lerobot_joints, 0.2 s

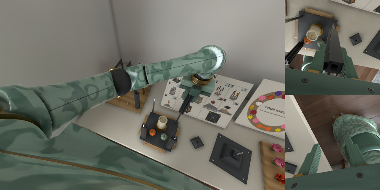R joints 53 78 -123 139 40 -69 22, 123 -313 160, 1 -1 -100, -99 12 -1, 48. L joints 58 -2 -61 77 99 -135 -64, 443 -37 304, 1 0 -100, 2 -100 0, 26. Torso joints 488. Base. Head 24 55. Camera 92 29 755, 52 23 -82, 40 -92 0
{"right_j1.pos": 53.1, "right_j2.pos": 77.9, "right_j3.pos": -123.4, "right_j4.pos": 138.8, "right_j5.pos": 39.9, "right_j6.pos": -69.2, "right_j7.pos": 21.8, "right_grip.pos": 44, "left_j1.pos": 58.4, "left_j2.pos": -1.8, "left_j3.pos": -61.3, "left_j4.pos": 77.4, "left_j5.pos": 99.1, "left_j6.pos": -135.2, "left_j7.pos": -64.5, "left_grip.pos": 23, "t1.pos": 488.3, "forward.pos": 0.0, "left.pos": 0.0, "turn_left.pos": 0.0, "pan.pos": 23.6, "tilt.pos": 55.3}

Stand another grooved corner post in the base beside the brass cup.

{"right_j1.pos": 53.1, "right_j2.pos": 77.9, "right_j3.pos": -123.4, "right_j4.pos": 138.8, "right_j5.pos": 39.9, "right_j6.pos": -69.2, "right_j7.pos": 21.8, "right_grip.pos": 44, "left_j1.pos": 58.1, "left_j2.pos": -1.9, "left_j3.pos": -61.3, "left_j4.pos": 77.0, "left_j5.pos": 98.5, "left_j6.pos": -134.8, "left_j7.pos": -65.0, "left_grip.pos": 12, "t1.pos": 488.4, "forward.pos": 0.0, "left.pos": 0.0, "turn_left.pos": 0.0, "pan.pos": 23.7, "tilt.pos": 55.1}
